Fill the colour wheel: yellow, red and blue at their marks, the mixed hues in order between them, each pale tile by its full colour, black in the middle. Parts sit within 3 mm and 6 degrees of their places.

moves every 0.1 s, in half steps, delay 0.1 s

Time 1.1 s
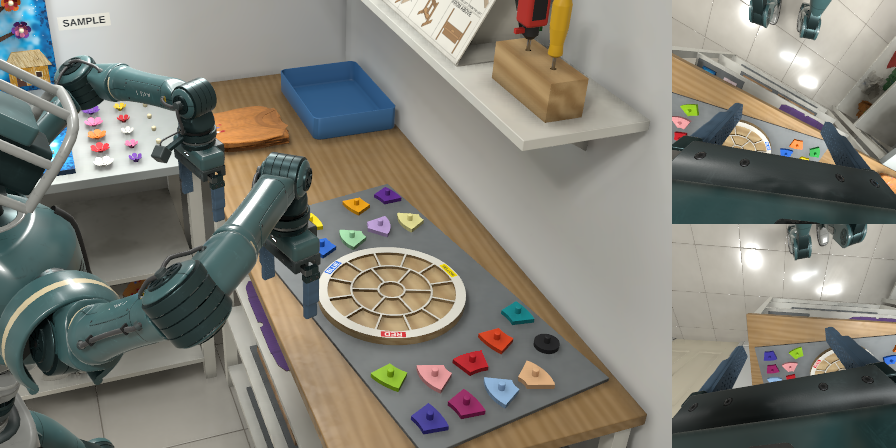C534 R485717525501600500442501581110e458665453 L439723600500600500441500580110e379680642

hold
R502500499
R505500493500504500500
R512500483502512499500
R517498471503518496500
R523498461503524496500e486514469
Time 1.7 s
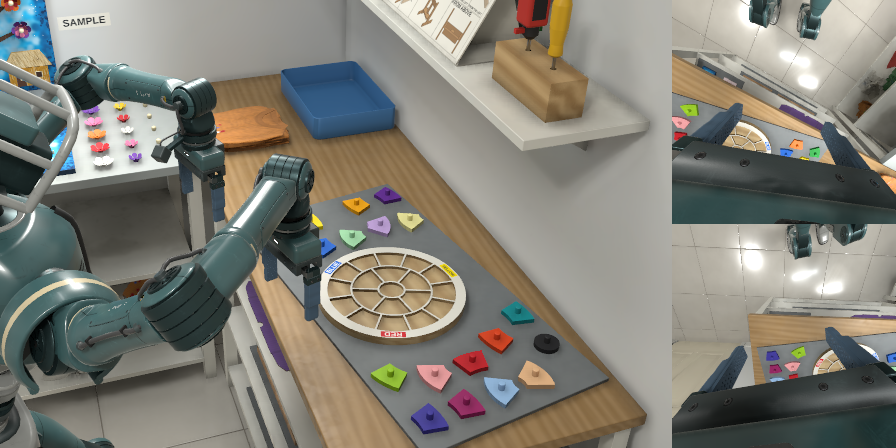C534 R486717522502600501447500585110e458667450 L439723600500600500441500581110e379680642

R529502452504532498500e484518463
R534506443506538499500e485526456
R534512434506542499500e484536450
R532518430507546501500e484544450
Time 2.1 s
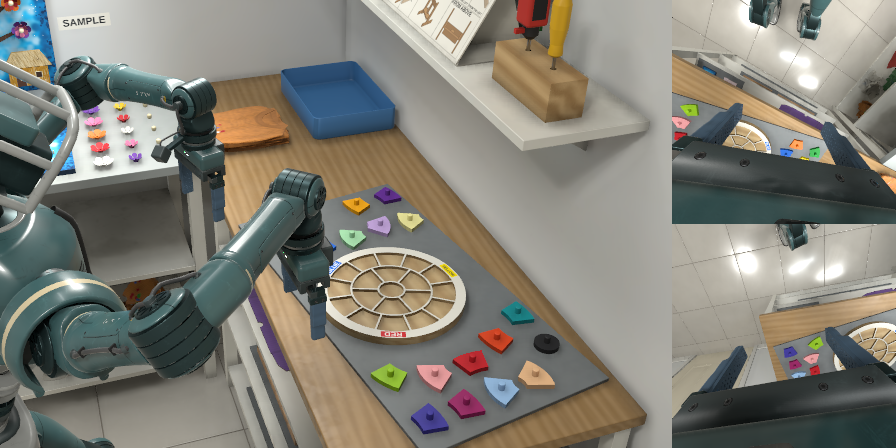C534 R492717512504600504466498594110e455670444 L439723600500600500441500581110e379680642

R528526432508548503500e487554453
R528536436509550504500e488560454
R525548443508550507500e494568461
R519558453508548512500e500576469
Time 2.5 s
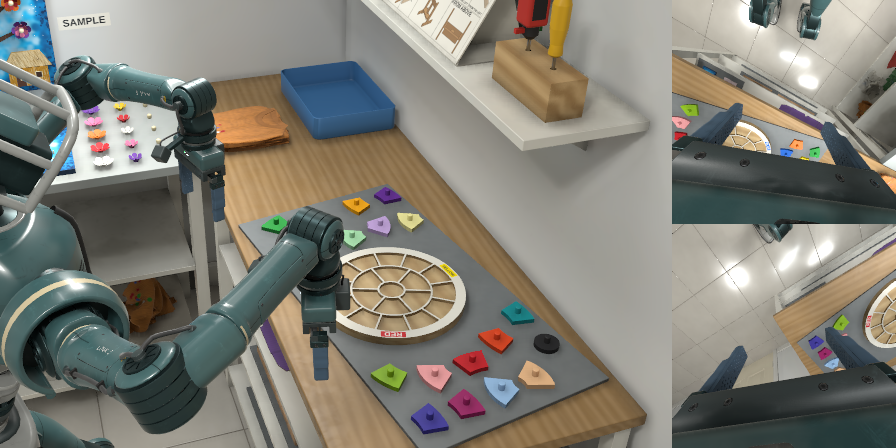C534 R499722497504600509501491600110e452682433 L439723600500600500441500581110e379680642

R515564468506544513500e507580479
R512570485505542513500e512580487
R508572503505538515500e520580499
R505570520503532514500e526578512
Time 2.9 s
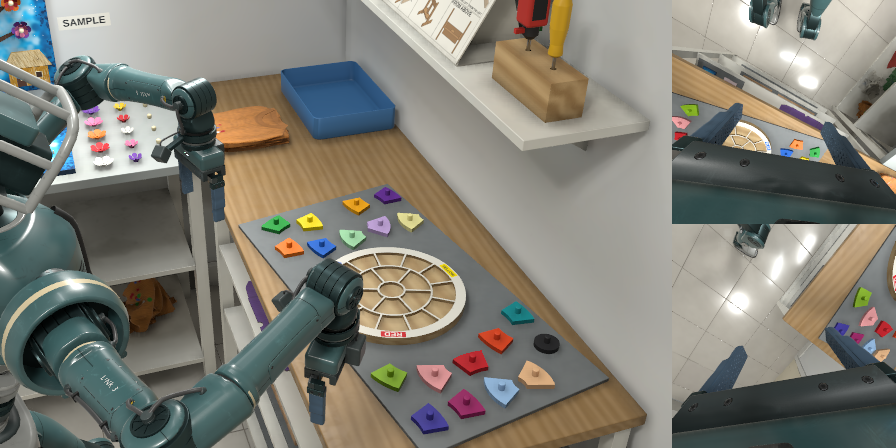C534 R502736490499599515536487592110e453699428 L439723600500600500441500581110e379680642

R505566536500528513500e534576523
R503560550497524513500e539570534
R501550560496518509500e542554544
R500540567491514504500e542544548
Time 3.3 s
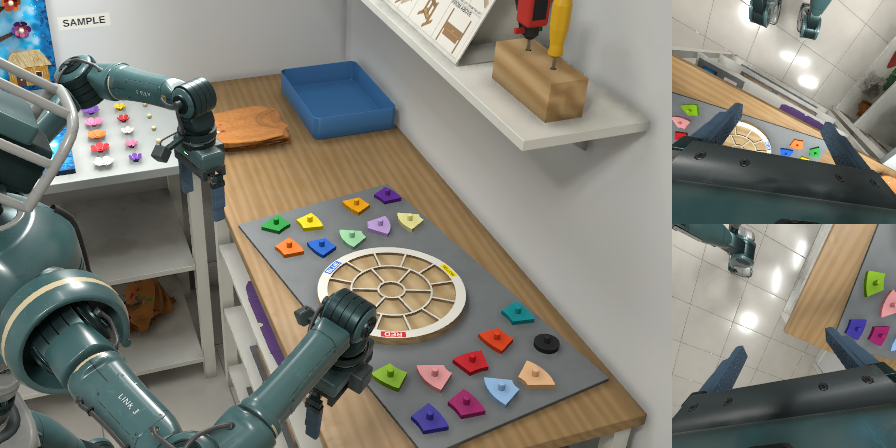C534 R503751496491598517557491582110e460716433 L439722600500600500441500580110e379680642

R499532570490512503500e543532554
R499524570490510498500e542520557
R499516565489508496500e536514554
R498508559490506494500e533506553
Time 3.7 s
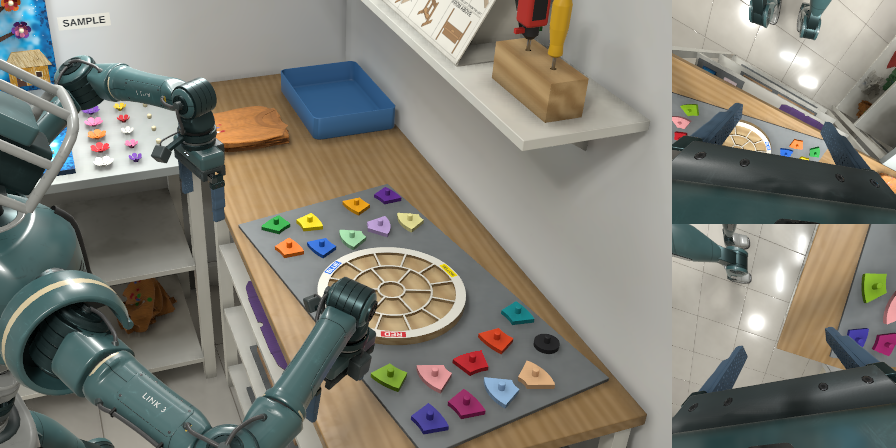C534 R503759513491599510565498576110e471724448 L439723600500600500441500581110e379680642

R497502553489506492500e528500546
R498500546491506491500e523496542
R499498538494504492500e519496538
R501498529495502494500e514494529
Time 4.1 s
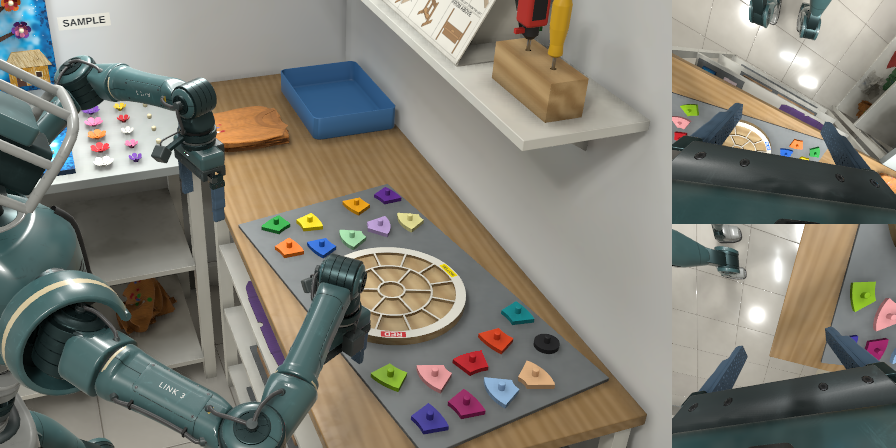C534 R503760524497600503569500573110e477723457 L439722600500600500441500581110e379680642

R501498520496502496500e510494520
R500498513498502496500e506494513
hold
hold
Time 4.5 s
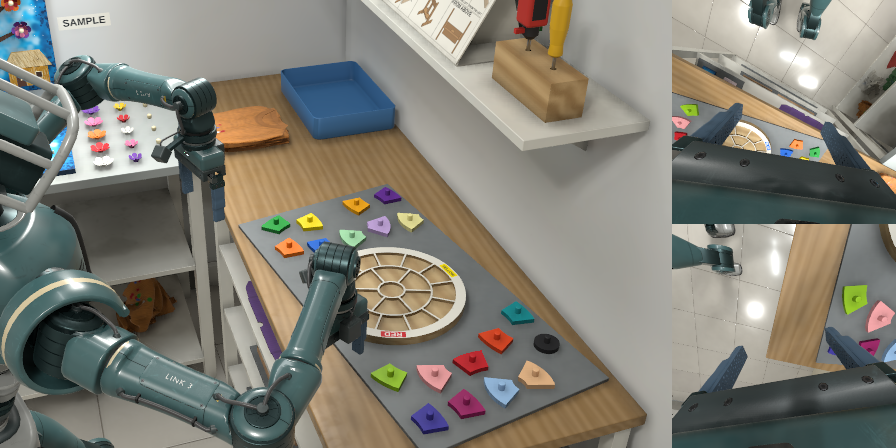C534 R503759528500600500570500572110e478722460 L439723600500600500441500581110e379680642

hold
B502500501
B511501503
B524501507
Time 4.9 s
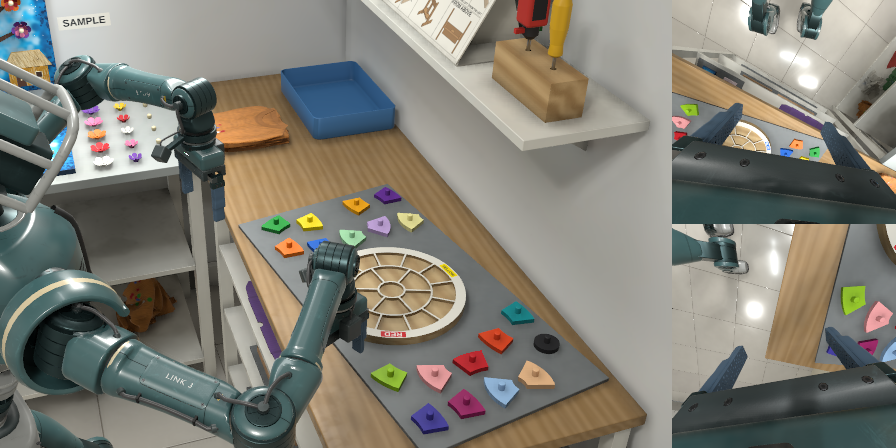C534 R504759529500600500570500572110e480722461 L440722601500600500440500580110e380680643

B538502511
R504502503 B549503515
B556504517
B560504519
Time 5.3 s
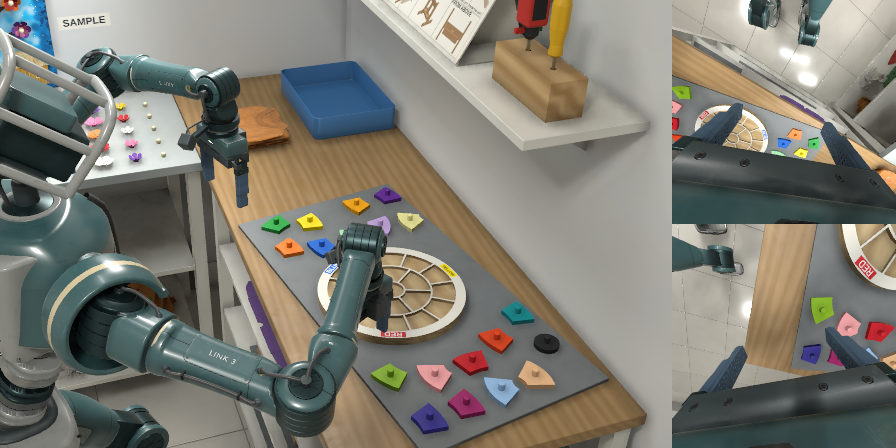C534 R517759545500600500567500574110e492722473 L450722615500600500438500578110e387680652

B560504519
B556504517
B550503515
B540502512
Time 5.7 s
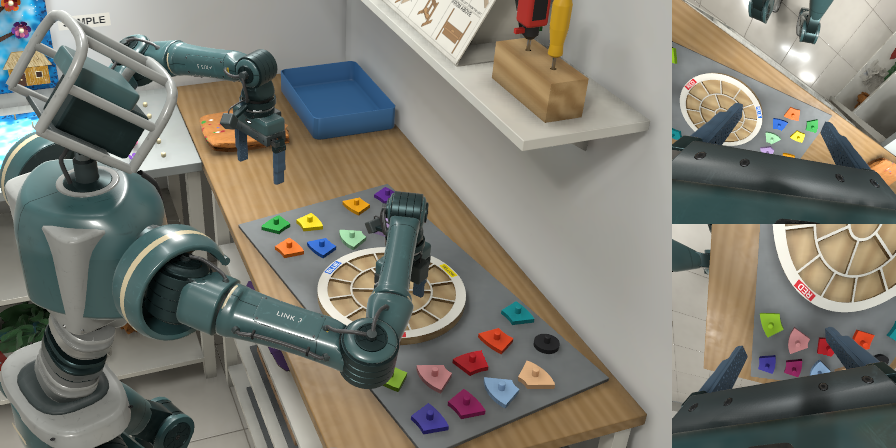C534 R537759573500600500562500578110e519722502 L467723638500600500433500574110e402680674

B527501509
B513501504
hold
hold
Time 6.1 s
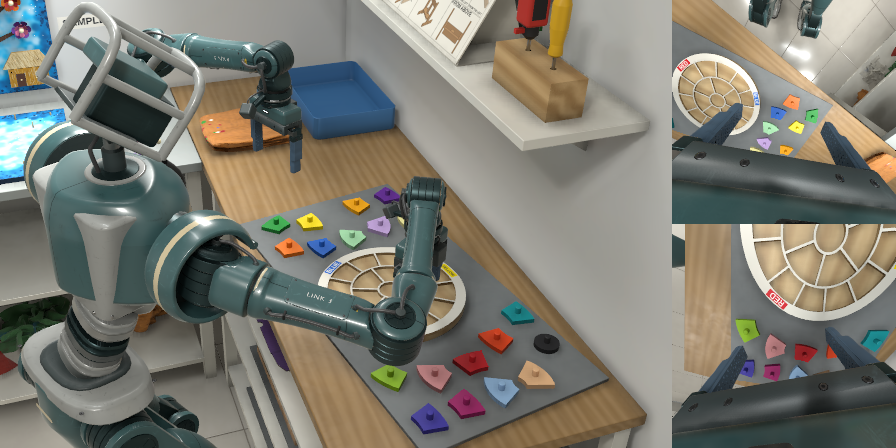C534 R542759580500600500561500579110e525722510 L471723645499600500432500573110e406680679

hold
hold
hold
hold
